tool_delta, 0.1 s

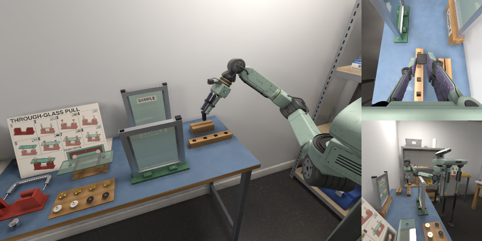R 103 410 764, -57 80 -17, -28 1 96, 23. Base. Camera 616, -4 52 85, 100 8 0

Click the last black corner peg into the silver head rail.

R554494508499501500477 B500500500
